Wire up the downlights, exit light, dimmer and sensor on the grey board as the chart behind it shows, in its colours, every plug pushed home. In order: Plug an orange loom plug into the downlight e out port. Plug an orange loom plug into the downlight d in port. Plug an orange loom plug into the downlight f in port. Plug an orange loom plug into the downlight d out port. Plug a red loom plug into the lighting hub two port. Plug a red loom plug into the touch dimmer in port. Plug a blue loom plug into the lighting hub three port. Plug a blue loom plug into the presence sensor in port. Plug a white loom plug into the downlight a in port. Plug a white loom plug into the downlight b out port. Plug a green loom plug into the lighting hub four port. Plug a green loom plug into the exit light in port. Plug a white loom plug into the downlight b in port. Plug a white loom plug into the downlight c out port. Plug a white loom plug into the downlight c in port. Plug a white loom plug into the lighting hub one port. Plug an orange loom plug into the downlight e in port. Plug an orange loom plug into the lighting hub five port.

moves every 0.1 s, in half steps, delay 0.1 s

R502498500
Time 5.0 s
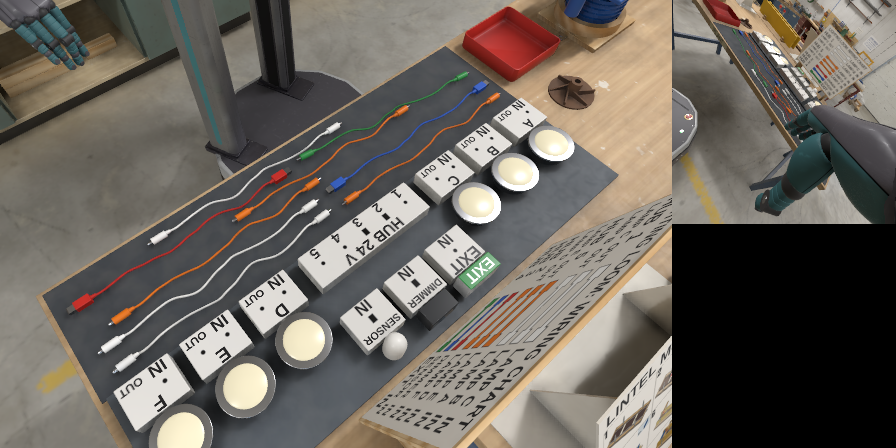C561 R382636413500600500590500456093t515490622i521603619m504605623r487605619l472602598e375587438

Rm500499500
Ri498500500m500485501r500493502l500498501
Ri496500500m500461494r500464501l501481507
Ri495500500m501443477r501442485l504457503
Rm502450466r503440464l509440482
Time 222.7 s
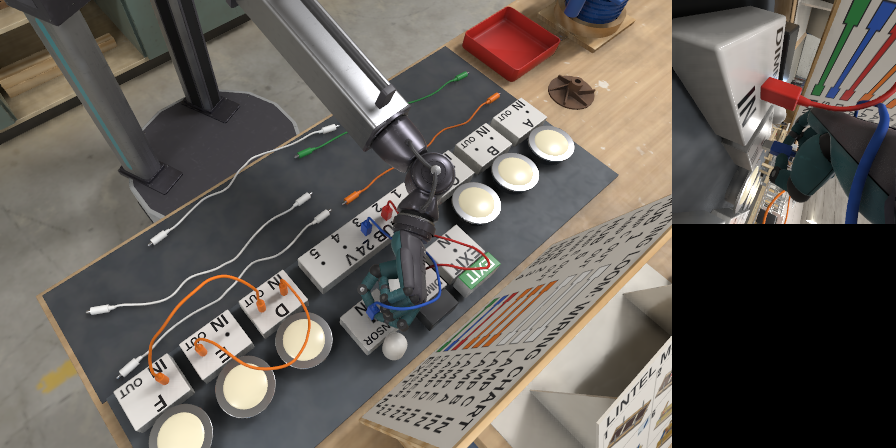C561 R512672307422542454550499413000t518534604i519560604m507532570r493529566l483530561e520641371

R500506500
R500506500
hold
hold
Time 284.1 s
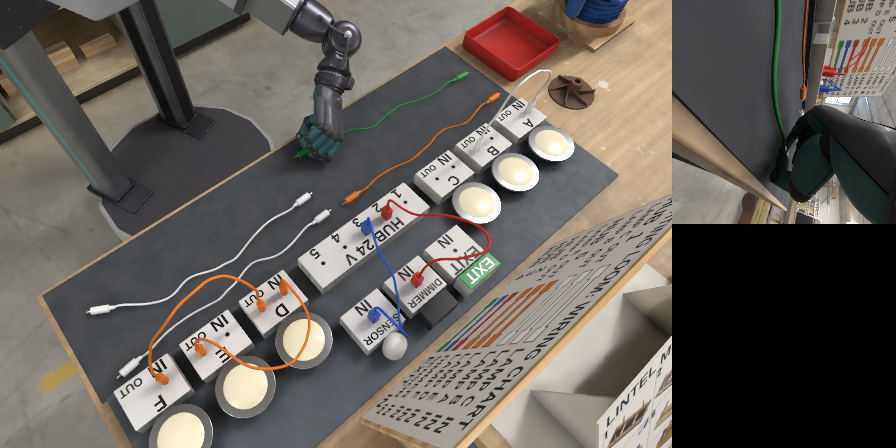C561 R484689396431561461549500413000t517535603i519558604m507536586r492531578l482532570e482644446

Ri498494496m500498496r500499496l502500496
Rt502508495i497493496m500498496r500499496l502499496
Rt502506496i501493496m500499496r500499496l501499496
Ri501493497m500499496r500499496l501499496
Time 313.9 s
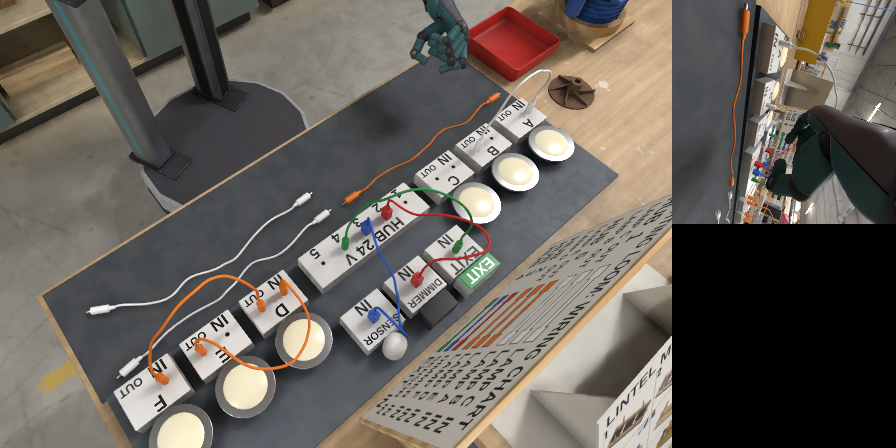C561 R544658423449546428581499442010t518527604i518568605m506536586r491532578l482532570e524626481

R461504460522504480500t500502499i500498499m500500501
R456504457524502477500t499500500i500501500l500500501
R453504454526502476500
R453502454526504476500
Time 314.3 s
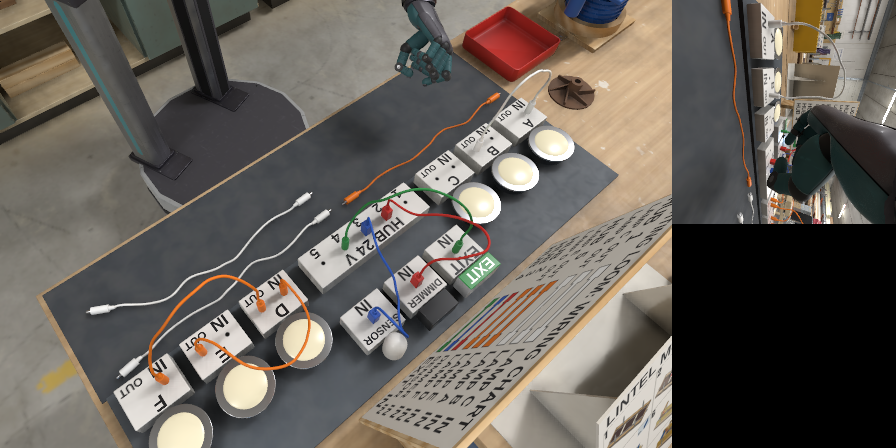C561 R536660415456565438580497440007t517529604i518567605m506536587r491532578l481532570e514620471

R456502457526504476500t500499500
R456502457527504475500
R456500457527504475500
R458500458526504476500
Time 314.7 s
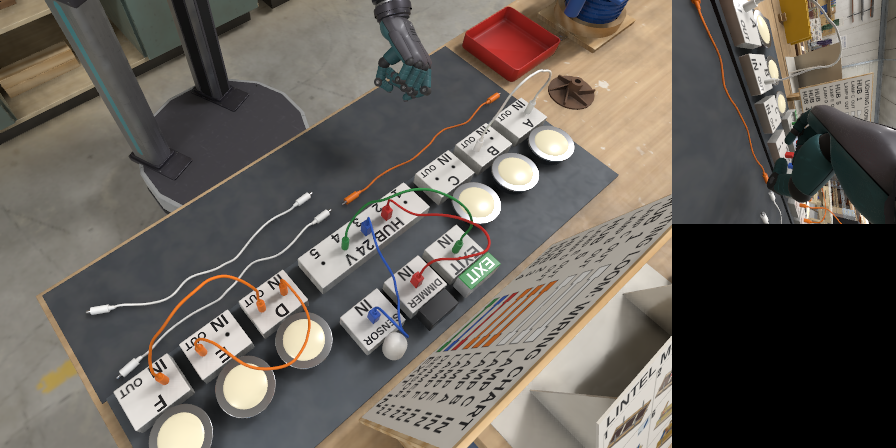C561 R526661406468583454577495436008t517528604i518567605m506536587r491532578l481532570e500615459

R456502457526504476500
R457504455526504476500
R457502455526504476500
R456502457527506475500
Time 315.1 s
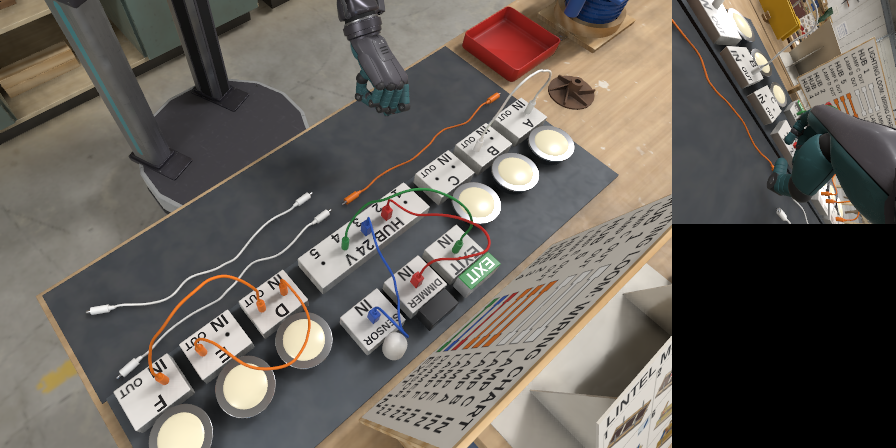C561 R518662398483595473574494433008t517528604i518567605m506536587r491532578l481532570e487611446

R456504457527506475500
R456506457526504476500
R458506458526504476500
R457506459526504476500
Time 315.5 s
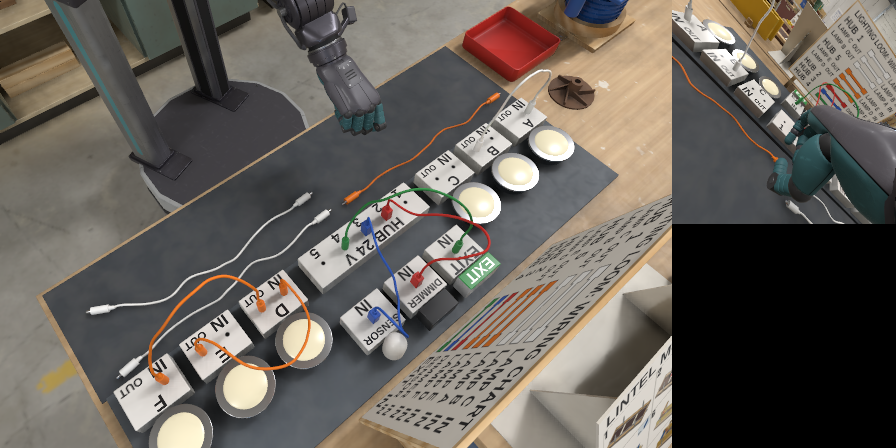C561 R509663389500600493571495430008t517528604i518567605m506536587r491532578l481532570e474610432

R458506458526504476500
R456506457526504476500
R456506457527504475500
R456508457527504475500
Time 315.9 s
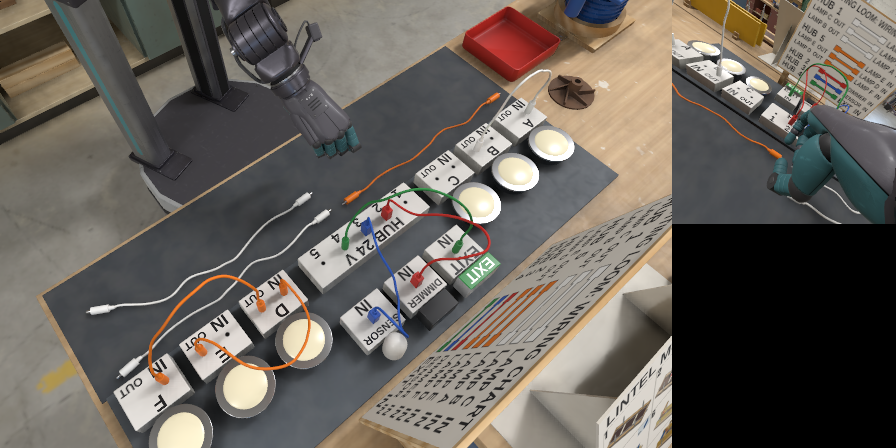C561 R500664381518598512568496427008t517528604i518567605m506536587r491532578l481532570e461612417

R456514457526504476500
R451534453524504480500
R449556450519504484500
R454564453514504490500
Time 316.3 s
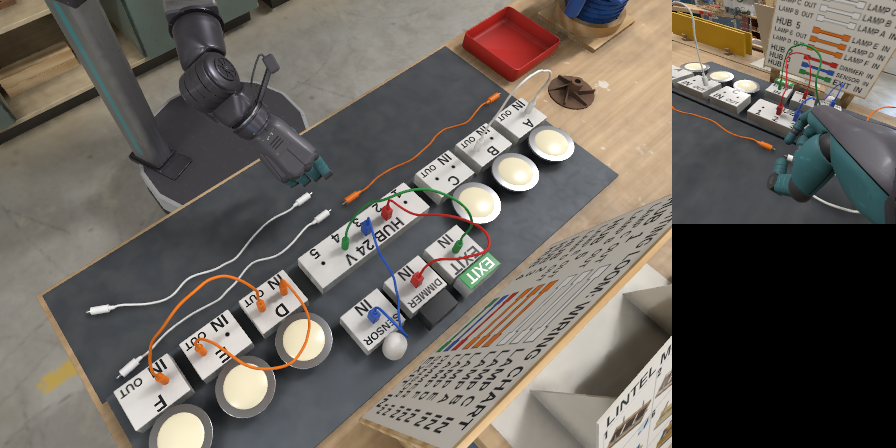C561 R490669372535589529565499424008t517528604i518567605m506536587r491532578l481532570e447619402

R464558463509502494500
R474546477505500496500
R484532483
R494518491
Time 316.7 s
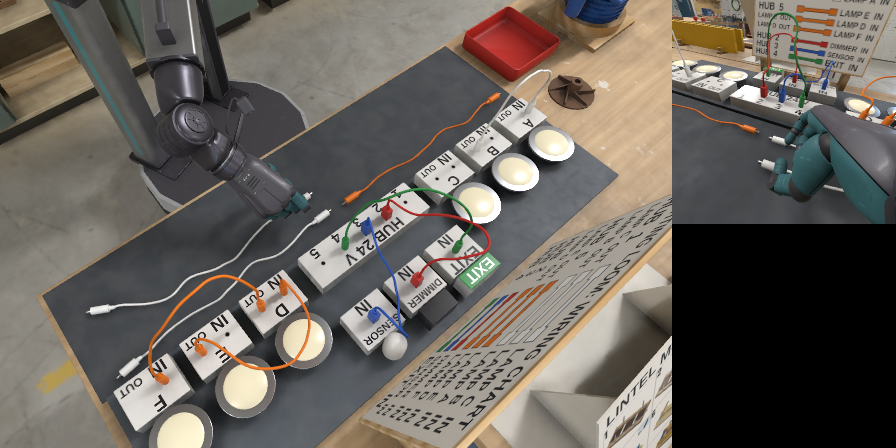C561 R482680366540585534565500424008t517528604i518567605m506536587r491532578l481532570e438631391

R498506496500500500500
hold
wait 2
R503500499
hold
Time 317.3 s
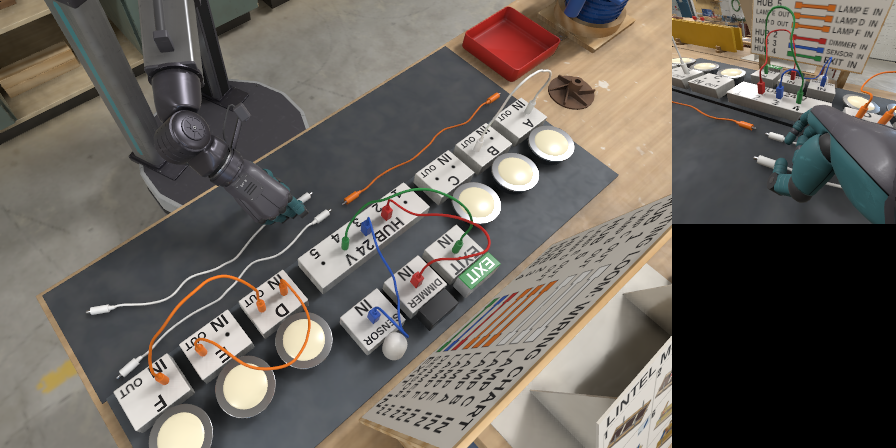C561 R482682365541585534565500424008t517528604i518567605m506536587r491532578l481532570e437634390

R504500500
hold
hold
hold
R506512506
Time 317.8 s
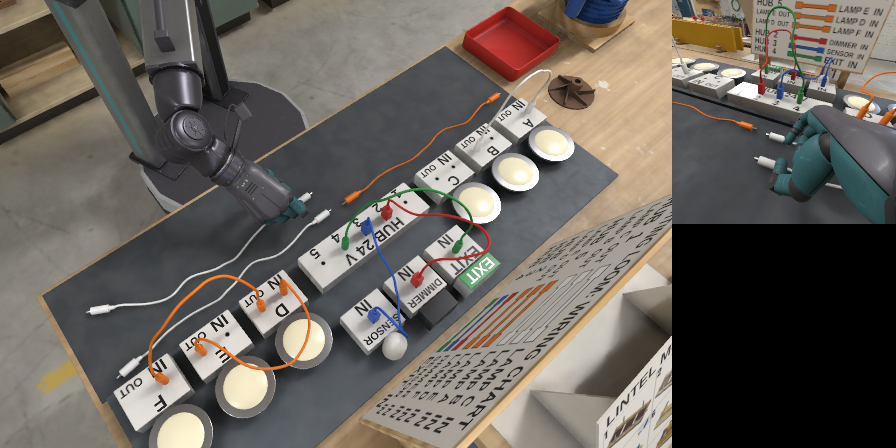C561 R482682365541585534565500424008t517528604i518567605m506536587r491532578l481532570e437634390

R510522514502498501500
R515528518
R515532518500498500500
R510530511500498500500
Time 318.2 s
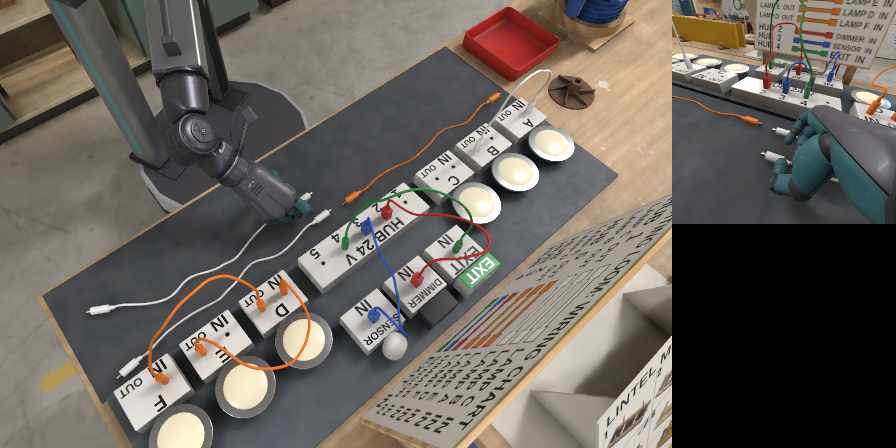C561 R484686368540585535565500424008t517528604i518567605m506536587r491532578l481532570e439637392

R504524505
R502516501
R503508499
hold
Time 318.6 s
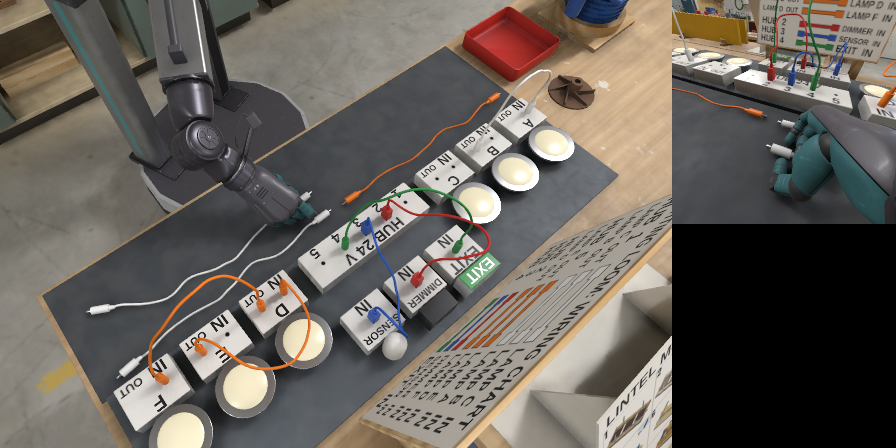C561 R485691369540585535566500425008t517528604i518567605m506536587r491532578l481532570e439641393

hold
Ri499500501
Rt500502500i499498500
Rt500505500i500496500
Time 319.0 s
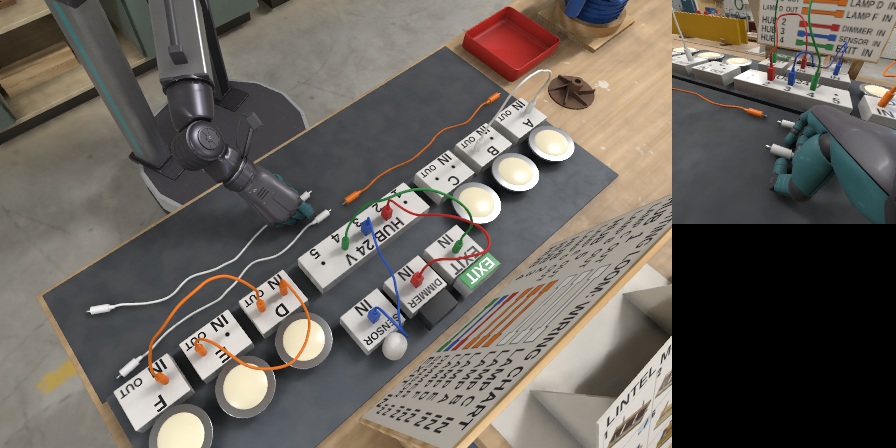C561 R485691369540585535566500425008t517528604i518567605m506536587r491532578l481532570e440641393

Ri500495499
Rm500501500
Rt500502500i500496499
Ri500496499
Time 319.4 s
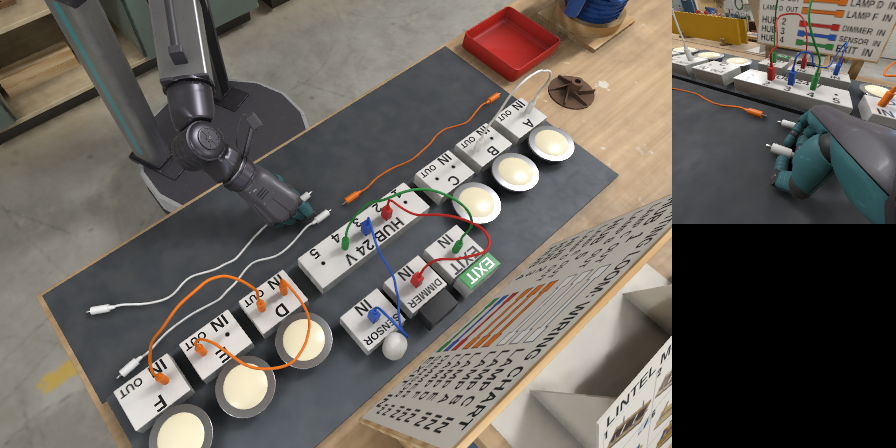C561 R485691369540585535566500425001t517533604i518562604m506536587r491532578l481532570e440641393

Rt500502500i501496499
Ri501496499
Rt501504498i501496498m500499499l501500500
Rt501510495i502491495m500498496r500499496l501500497
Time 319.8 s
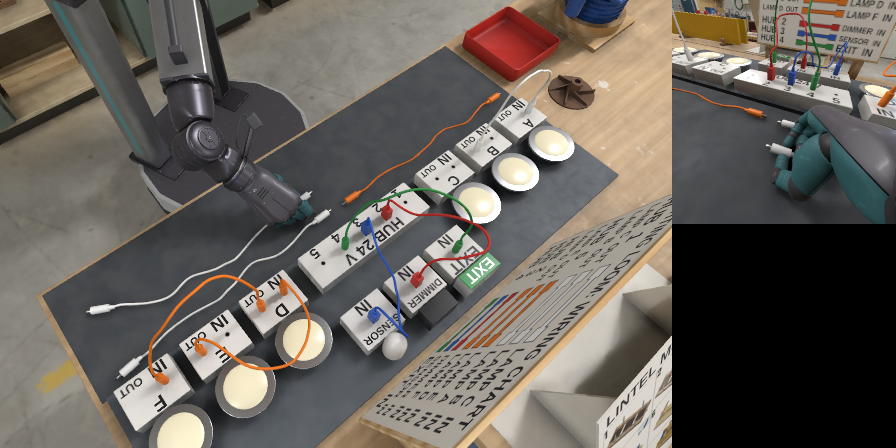C561 R485691369540585535566500425000t517534604i519558604m506537587r491532578l481532570e440641393

Rt502516491i503486491l502499496
Rm501498496r500499496
Rt501510495i501491495m501498496r500499496l502500496
Rt501508496i502493497m500498496r500499496l502500496
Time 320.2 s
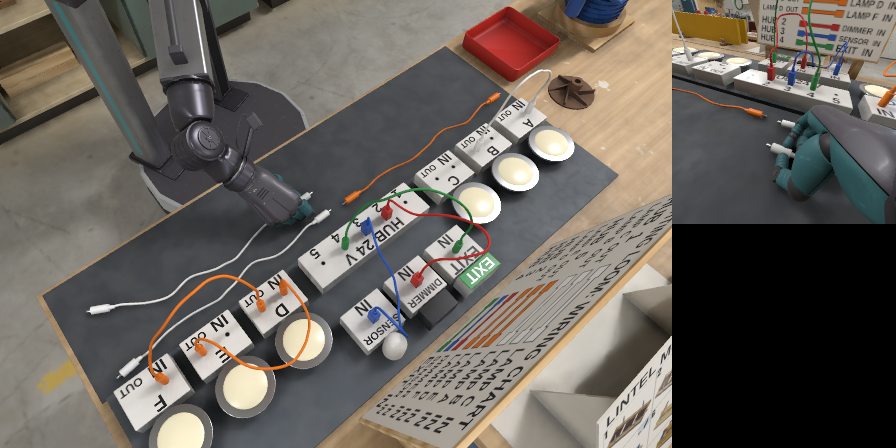C561 R485691369540585535566500425000t518536604i519557603m507534582r491531575l483531566e440641393

Rm500499496r500499496l501500496
Ri501493496m500499496r500499496l501499496
Ri500492495m500499496r500499496l500499496
Rm500499496r500499496l500500497
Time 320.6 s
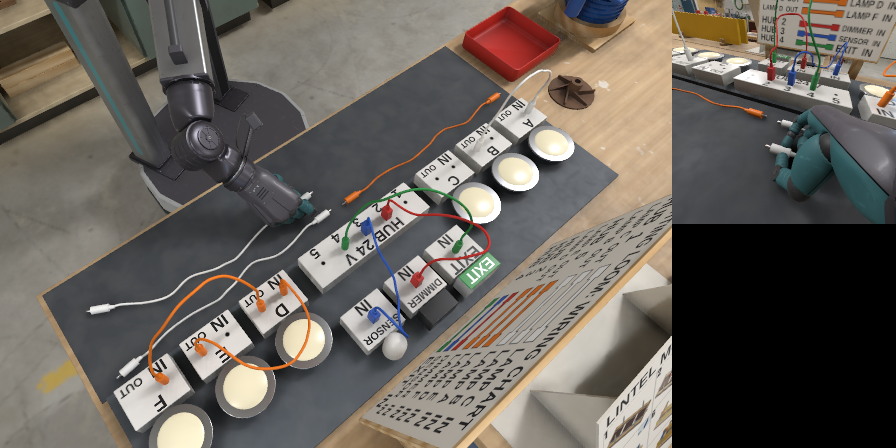C561 R485691369540585535566500425000t518536605i520557604m507532577r491529570l483530560e440641393

Rm500499496r500500496
Rm500500497r500500496l500501498
hold
Rm500501498r500500496
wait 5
Rm500500499l501499504
hold
Rl501499504
Rl502500504
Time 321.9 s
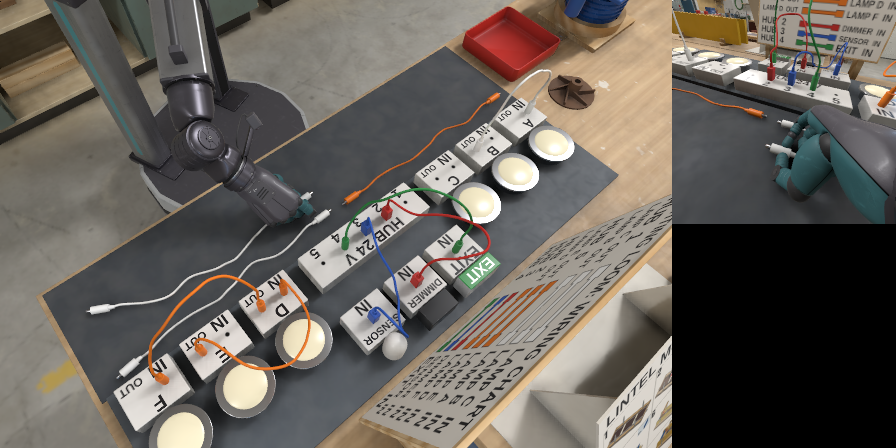C561 R485691369540585535566500425000t518536605i520557604m507532570r492529565l483530558e440641393

Rl502500505
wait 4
R502498501
R502494501
R503488499
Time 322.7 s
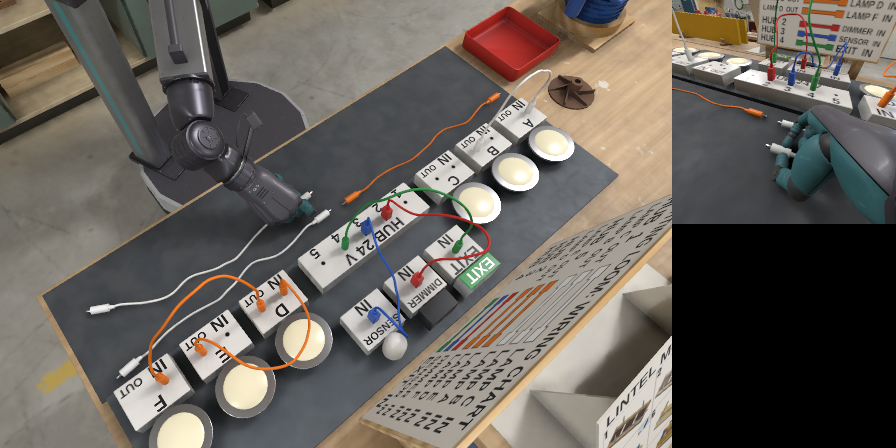C561 R485691369540585535566500425000t518536605i520557604m507532570r492529566l483530560e440641393

R501482498
R501474498499500502500
R503466502497500505500
R512452512492500509500
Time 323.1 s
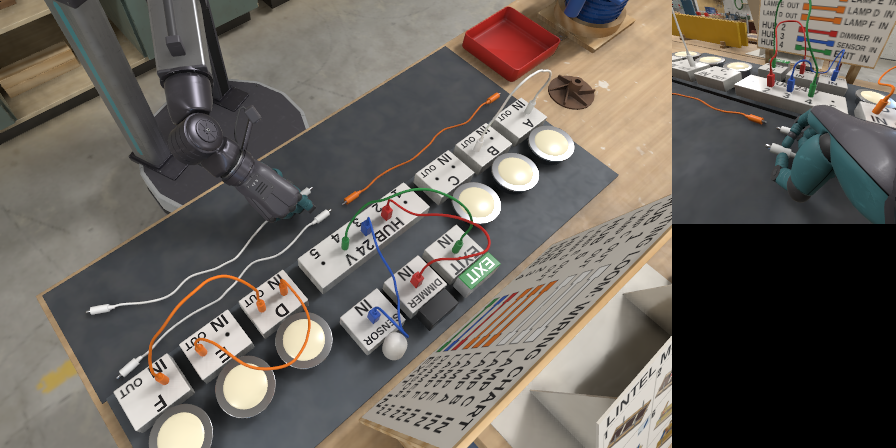C561 R485687369539585535566500425000t518536605i520557604m507532570r492529566l483530560e440638393

R526442523486500515500
R547452546483500520500
R566470564481502523500
R576484575478502524500
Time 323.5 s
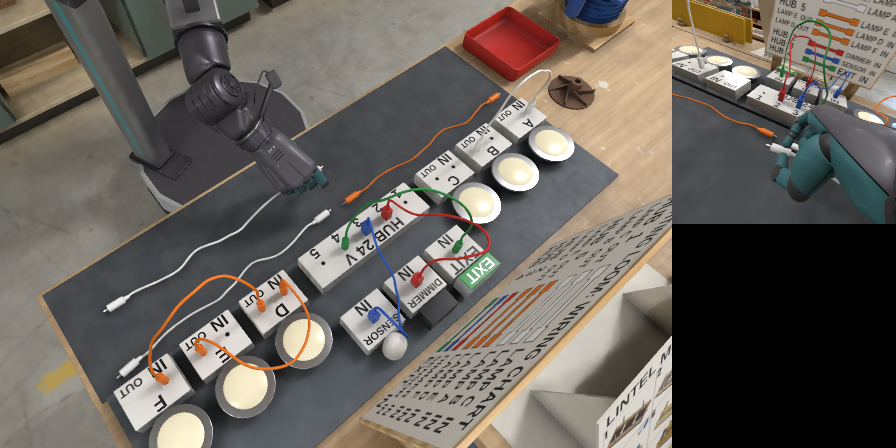C561 R492676376528593525566501425000t518536605i520557604m507532570r492529566l483530560e447625402

R576490578478500524500
R578492576479500522500
R578492576479500522500
R578494576479500522500
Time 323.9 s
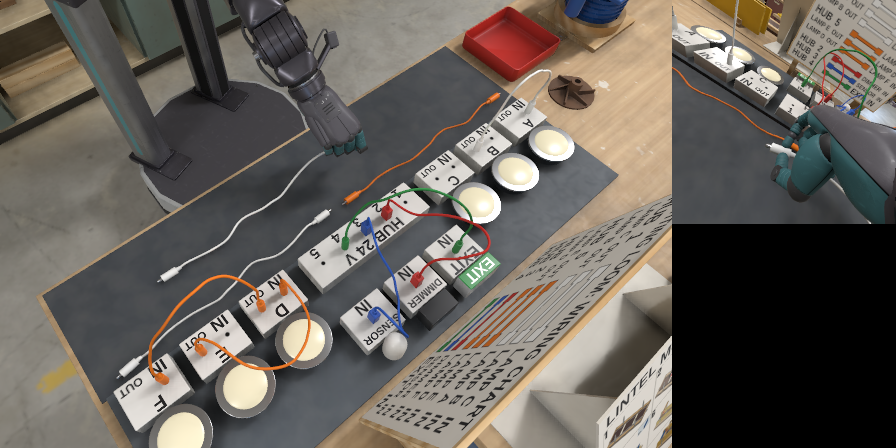C561 R507674392511599509565500424000t518536605i520557604m507532570r492529566l483530560e466619423

R578494576479500522500
R579494577480500525500
R576496575480500525500
R576496575479500522500
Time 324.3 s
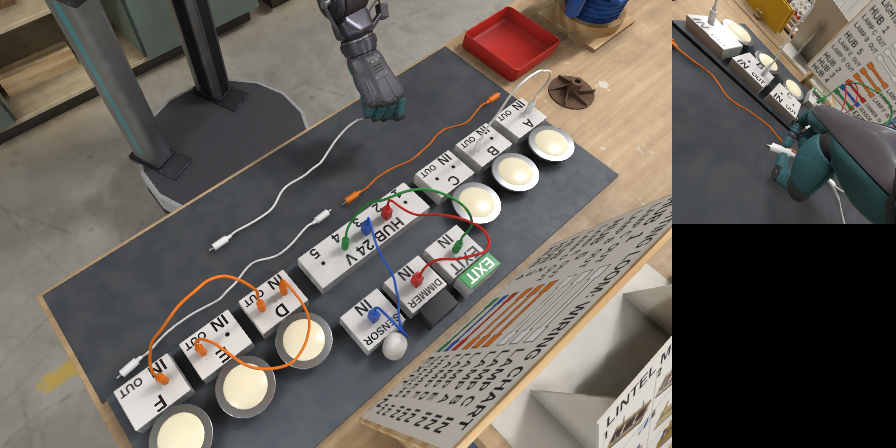C561 R521673406495600496565500424000t518536605i520557604m507532570r492529566l483530560e486617443

R576496575479500522500
R576496575480500525500
R578496576480502525500
R577496573480502525500
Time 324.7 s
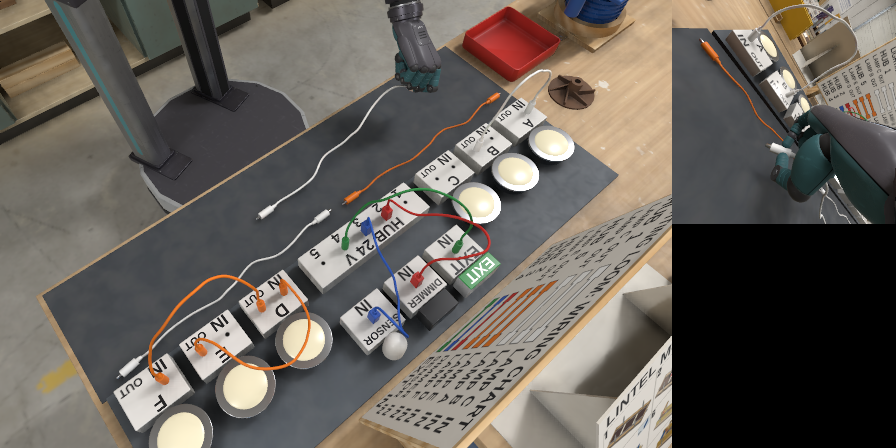C561 R539671424475594478564499423000t518536605i520557604m507532570r492529566l483530560e506617462

R576496563480500525500
R575494530479500527500
R572490490477500526500
R564486450478500524500
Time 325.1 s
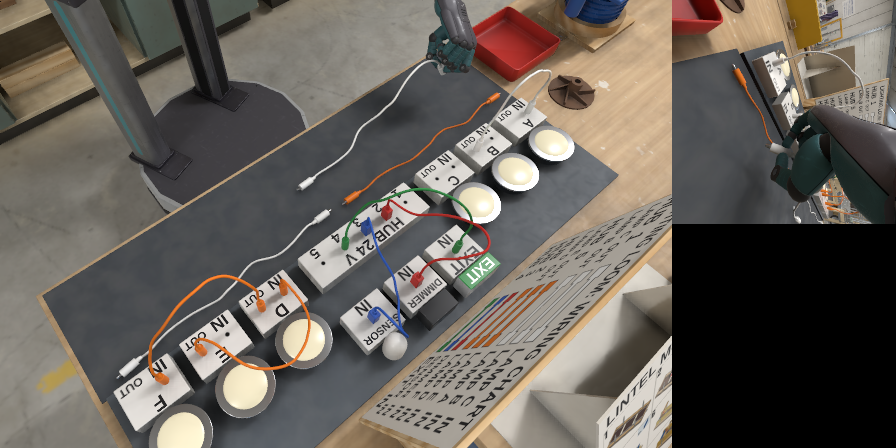C561 R554669433458583463564499423000t518536605i520557604m507532570r492529566l483530560e529620477

R557484423480500525500
R552486412481502523500
R550486411480500521500
R548492412480500521500
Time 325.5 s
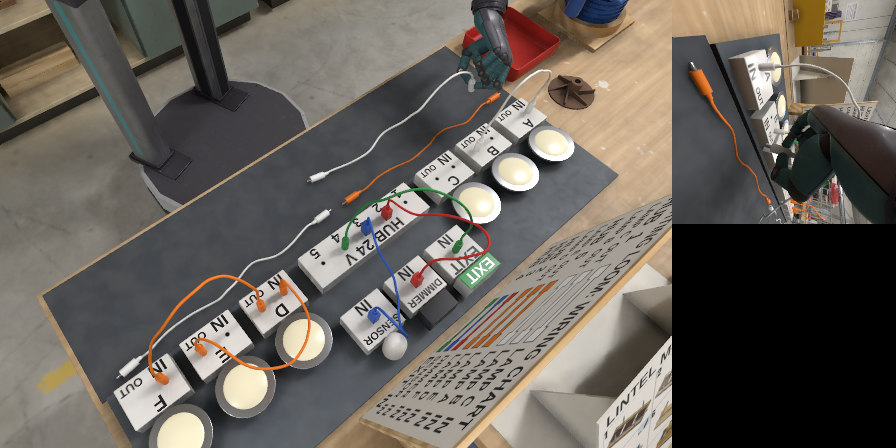C561 R566665417443567453563499422000t518536605i520557604m507532570r492529566l483530560e550624469

R544500417480500521500
R538516432484500518500
R525530452488498511500
R512532472494498506500
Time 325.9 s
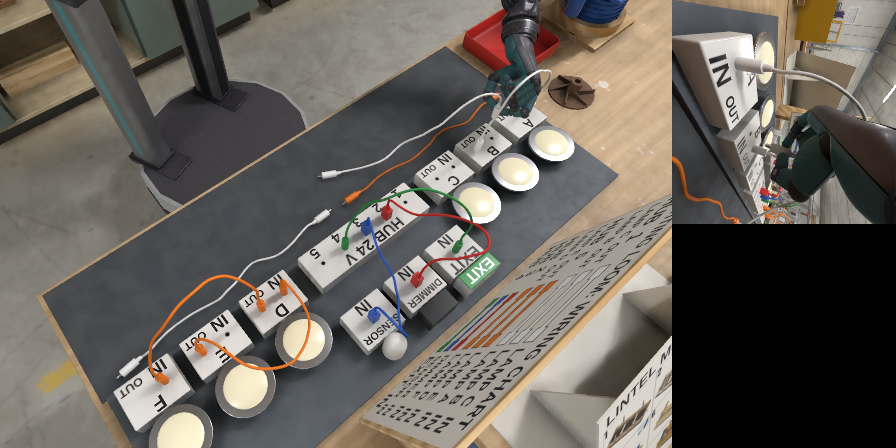C561 R575666401434552446563498422000t518536605i520557604m507532570r492529566l483530560e565630457

R504526486496498502500
R501514494
hold
R499502497
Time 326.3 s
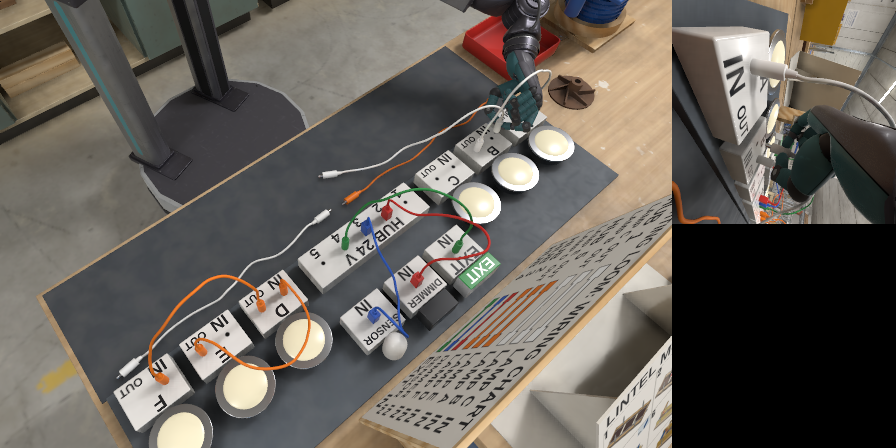C561 R576670398434549444564497423000t518536605i520557604m507532570r492529566l483530560e567637455

hold
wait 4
R497500498
hold
R498500499
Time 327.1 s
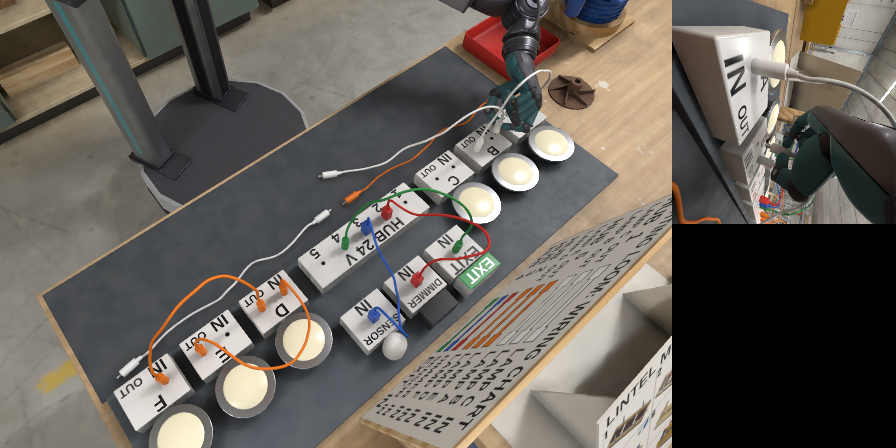C561 R576671398434550444564497423000t518536605i520557604m507532570r492529566l483530560e567637455

hold
hold
R500504500498502503500
R502508501497502505500
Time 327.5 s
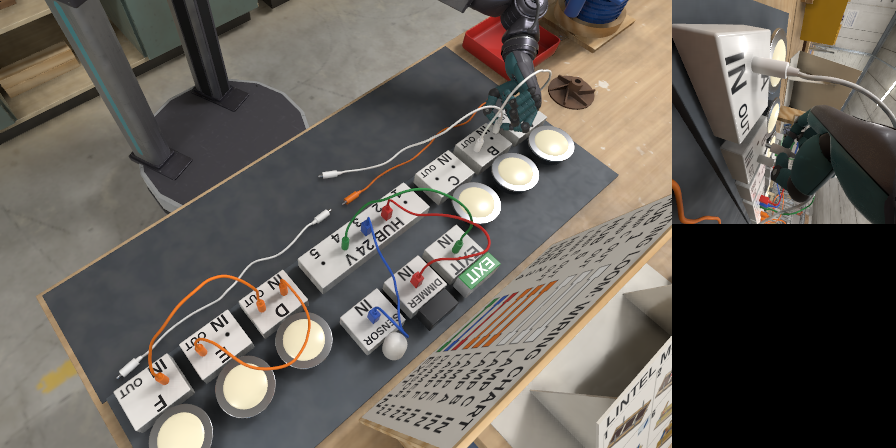C561 R576671398434550444564497423000t518536605i520557604m507532570r492529566l483530560e567637455

R502510501499500506500
R500508500500500504500
R500506500499500502500
R500504500
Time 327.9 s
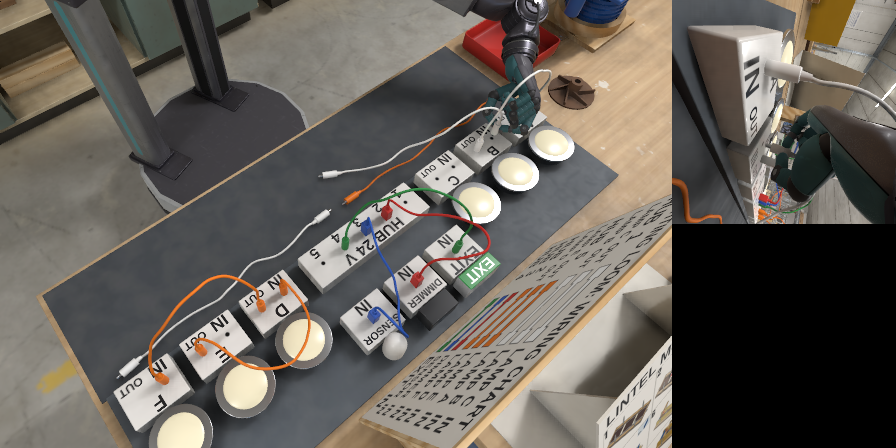C561 R576673399432546443563498423000t518536605i520557604m507532570r492529566l483530560e568640455

R501506498
R499508497
R498508499
R500506500
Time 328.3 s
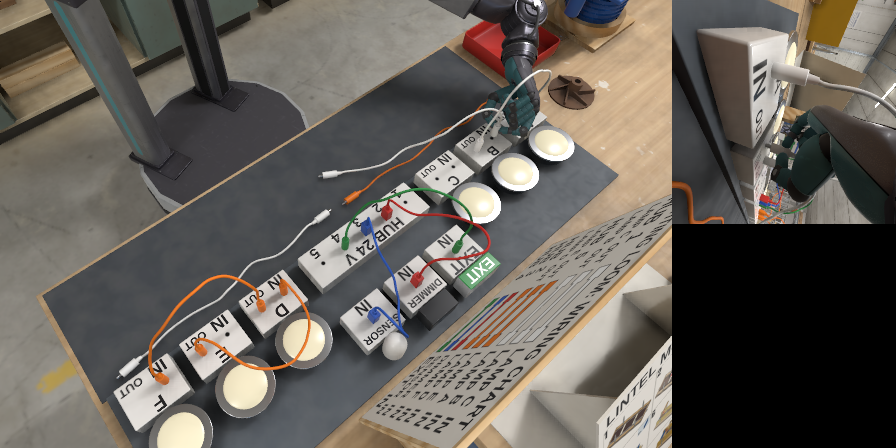C561 R576674399432546443563498423000t518536605i520557604m507532570r492529566l483530560e569641455

hold
R499504497
hold
hold
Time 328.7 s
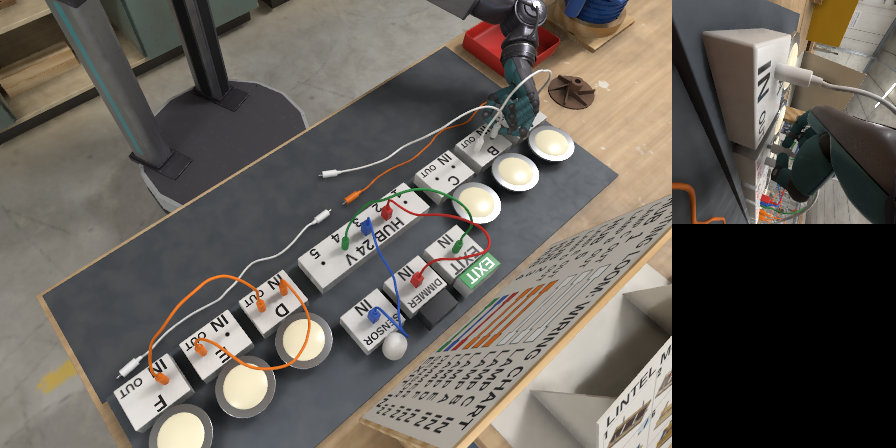C561 R576674399432546443563498423000t518536605i520557604m507532570r492529566l483530560e569641455

hold
hold
Rt500501499i499499500m500502512r499501508l499502510
R498506499t500506497i500495498m500503515r499502510l499502509
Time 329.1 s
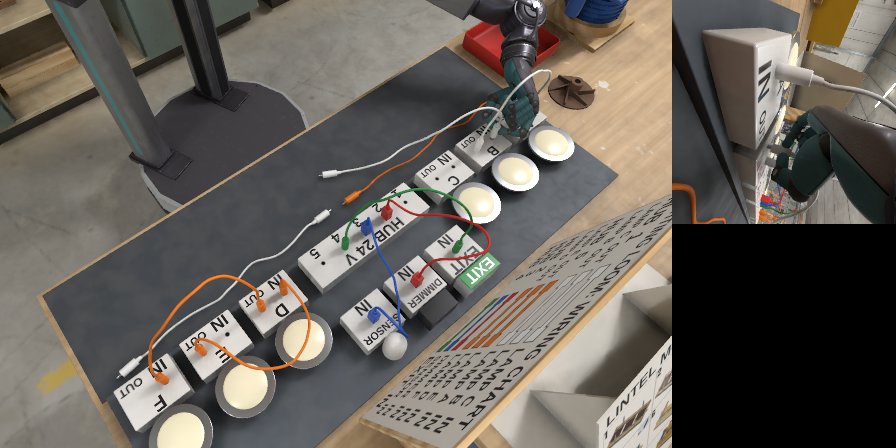C561 R576674399432546443563498423000t518536605i520557603m507532570r492529566l483530560e569641455

R499510497t501511494i501490494m500502509r499501504l501502504
R499512497t502516490i503485489m500500498r500500497l502500497
R498514496t503519488i504483487
R498514496t504520486i504483487m500499496r500499496l502500496
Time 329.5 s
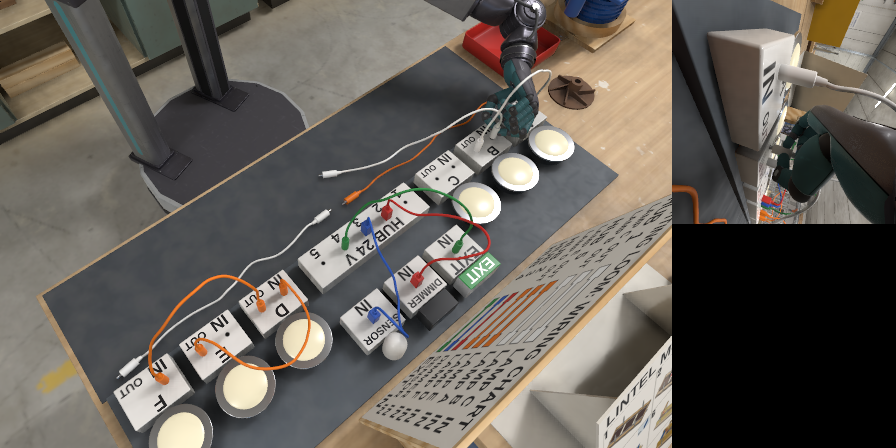C561 R576675399432546443563498423000t516537604i519557603m507534581r492530573l482531566e569642455

R499514497t505520486m500499496r500499496l502500496
R499512497i504483488m500499496r500499496l501500496
R499512497m500499496r500499496l501500497
R499512497m500499496r500500496l501500497
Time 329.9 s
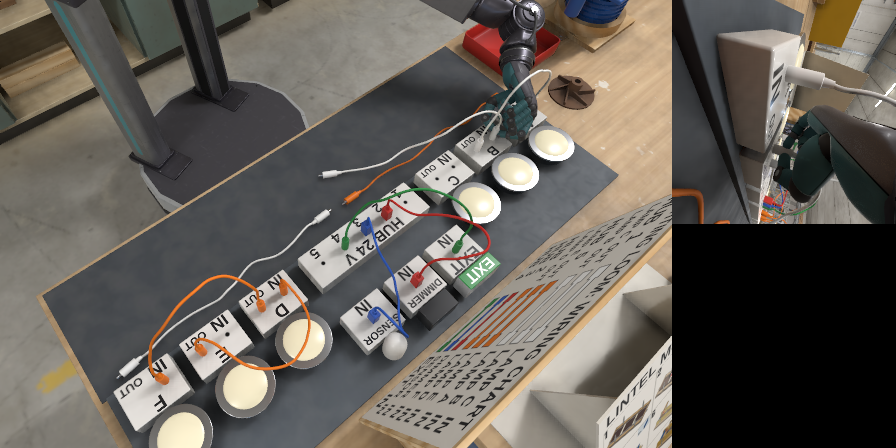C561 R576677399432546443563498423000t515537604i519557603m507533575r492529568l483530561e569644455

R499514497
Rm500500497r500500497l501501498
R499512497
hold
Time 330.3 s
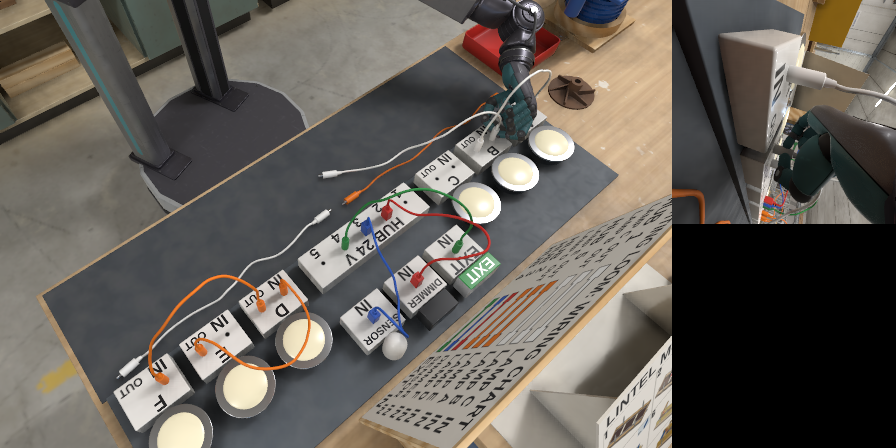C561 R576677399432546443563498423000t515537604i519557603m507532571r492529565l483530558e569644455

hold
hold
R501502498500500500500t506519487i504484489
Rt503510494i502492495
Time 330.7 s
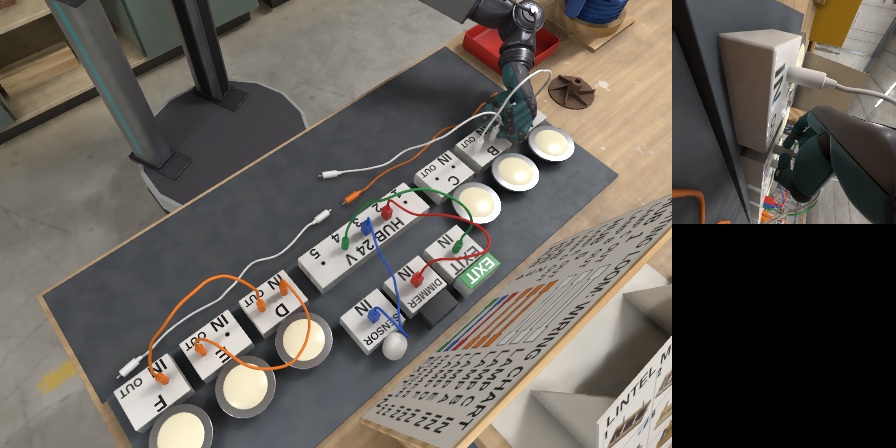C561 R576677399432546443563498423000t515537604i519557603m507532570r493528564l483531557e569644455

R499502497501500503500t499500500i500501500l500500501
Rt499499500l500500501
Rl501500500
Rt500499500i499500500l501500500
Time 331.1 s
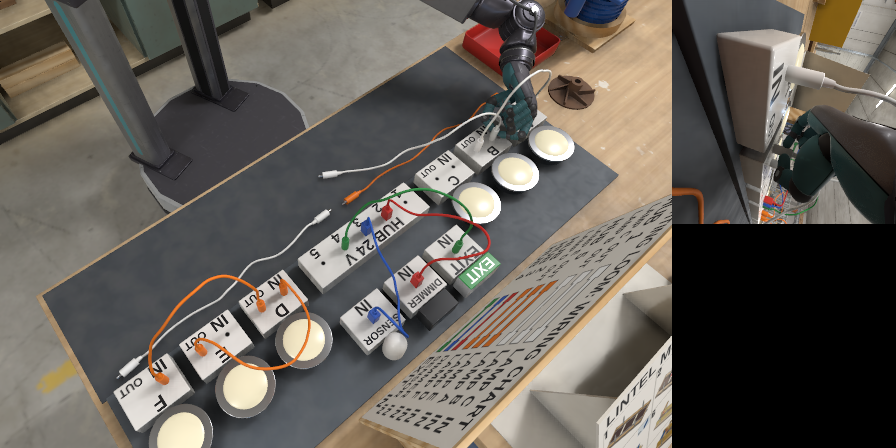C561 R576677399432546443563498423000t514536605i519559603m507532570r493528564l482531557e569643455

Rt501498499i500501500
Rt500494500i499506501m500500502r500500502l500500502
Rt502490499i499510502m500501508r499501505l500500506
Rt502493501i498509502m500501506r499501506l500500505
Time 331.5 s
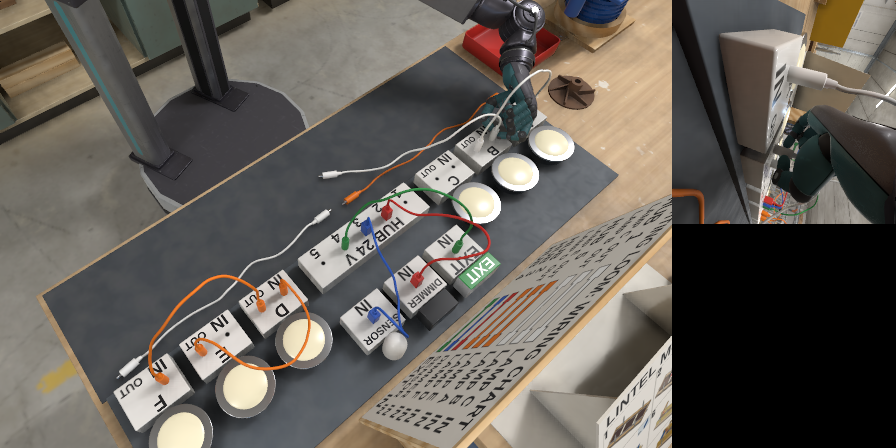C561 R576677398432546443563499423000t515533604i519561604m507532571r493528564l483531557e569644455

Rt502497500i499504501m499502510r499502510l500501508
R503494502t501502500i500499500m499503509l500501504
R514482511t501502499r500502506
R522466525m500501503r500501503l500501505
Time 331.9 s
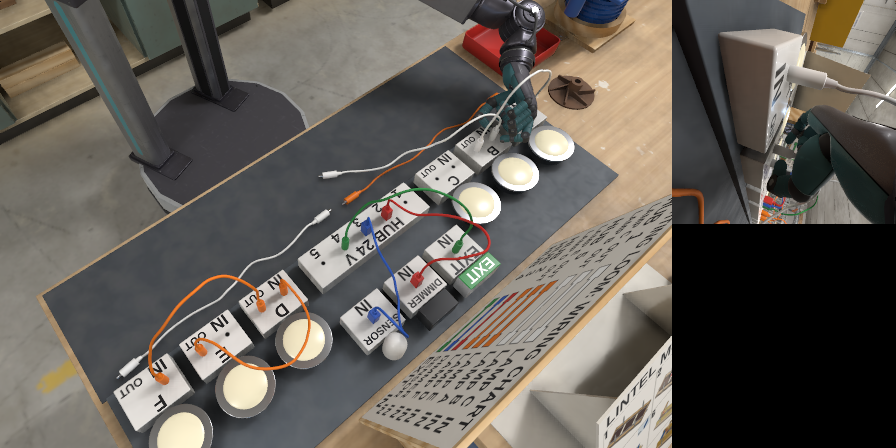C561 R576676399432546443563499423010t517527605i517568605m506534582r492530574l482531565e569643455

R519452545m500501502
R503448560m500501502l500501504
R473454570
R449464574l500500501
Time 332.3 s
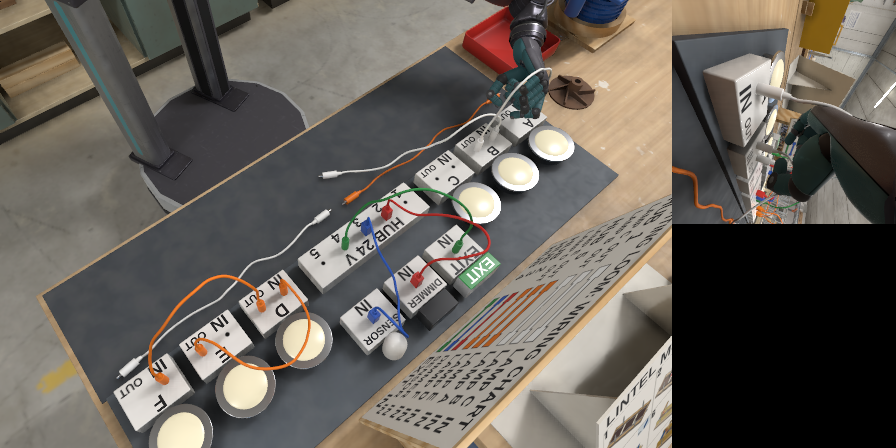C561 R579667408432546443563498423008t517528604i518567605m506536586r492531578l482532569e571635463

R436470573
R427474561500504500500
R415482527501510498500
R409492488503516495500
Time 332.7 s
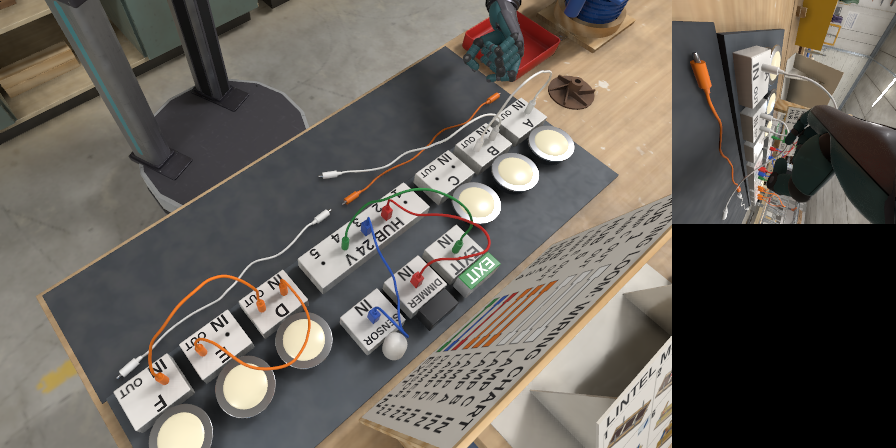C561 R567660423432546443563498423008t517528604i518567605m506536586r492531578l482532570e558629477

R409500458504520493500
R413506439506520494500
R416508434506522494500
R416506434503522495500
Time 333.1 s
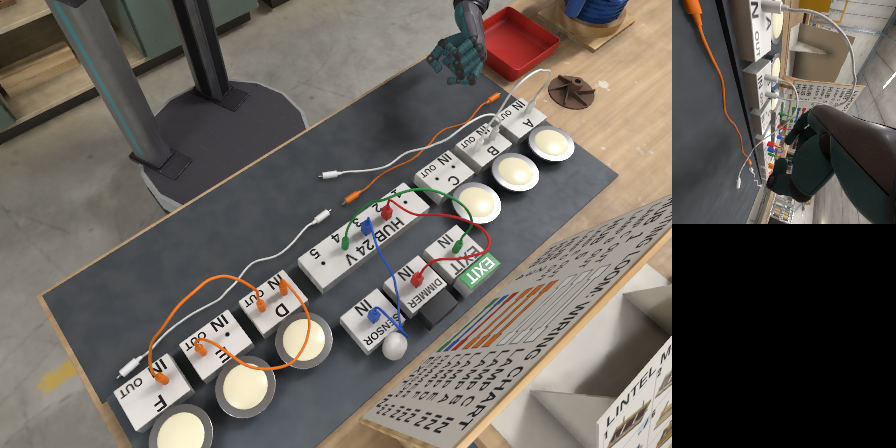C561 R547660417428551453553498415008t517528604i518567605m506536586r492531578l482532570e544626470

R416506434503522495500
R416508434504522493500
R418506435504522493500
R415508436504520493500
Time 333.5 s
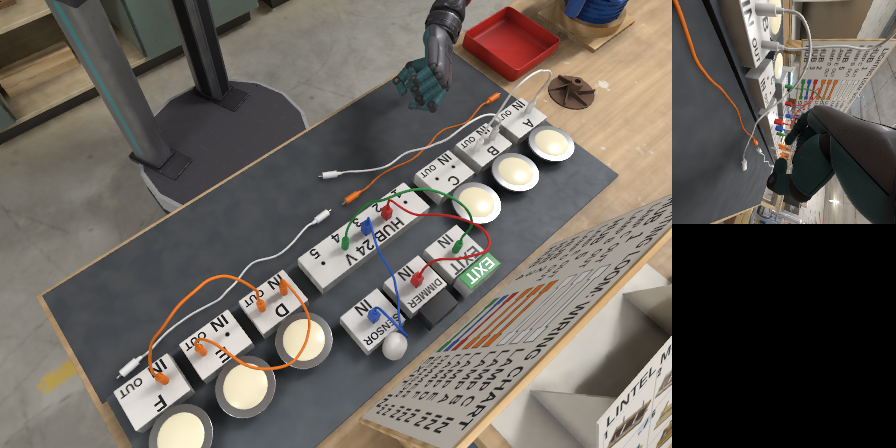C561 R529662404424556467538498408008t517528604i518567605m506536586r492531578l482532570e532625455

R417512437504518493500
R420516439503516495500
R432520446502512497500
R446524457501508498500
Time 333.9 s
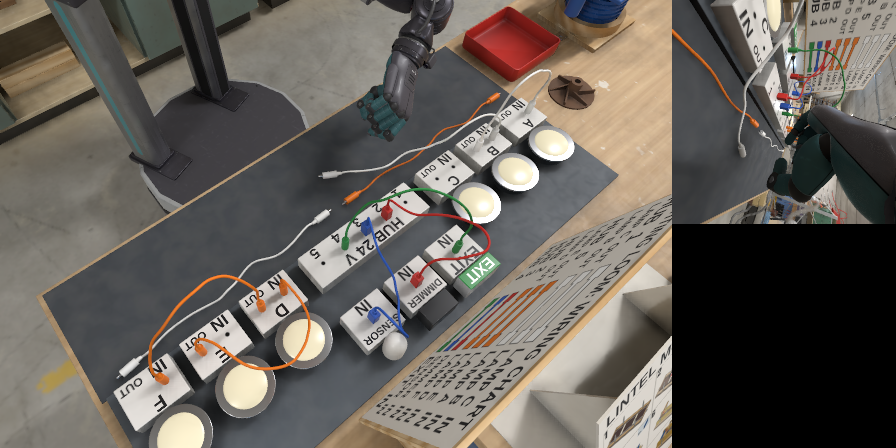C561 R510664391423560480525500403008t517528604i518567605m506536586r492531578l482532570e520625441

R461522469
R475516480500502500500
R487508490
hold
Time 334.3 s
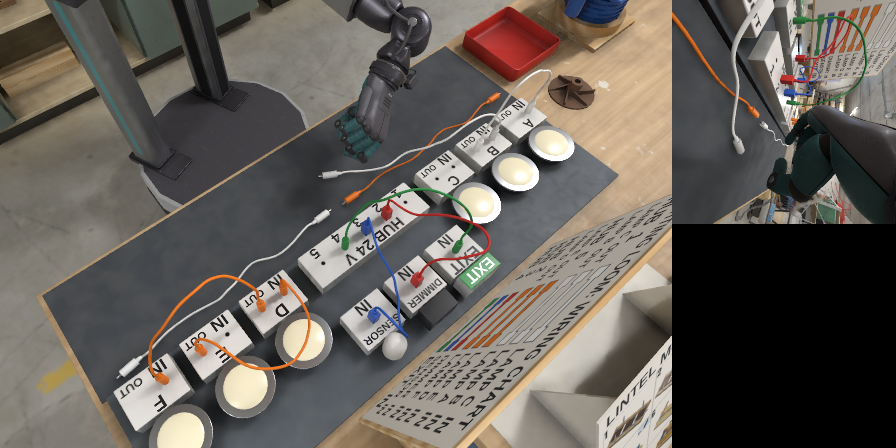C561 R501669385423561484521500402008t517528604i518567605m506536586r492531578l482532570e513628434

hold
R498516499
R495534497500502500500
R491550495
